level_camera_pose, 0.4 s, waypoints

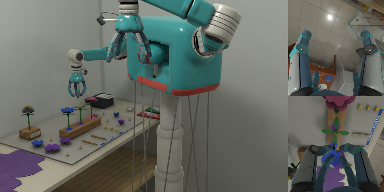R -366 554 1887, -2 100 1, 36 2 -93, 25, tips 0 -19 123, 19 0 123, 0 19 124, -19 0 123. L -43 196 1083, 0 100 0, -57 0 82, 126, tips 0 73 123, 73 0 123, 0 -73 123, -73 0 123. Base. Camera 1590, 0 29 96, 100 0 0
R408639722498600501536502407025t500500500i500500500m500500500r500500500 L489549521500600500443500582126t500500500i500500500m500500500r500500500 B500500500

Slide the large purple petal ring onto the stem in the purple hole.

R398644695498600501573502431025r501500500
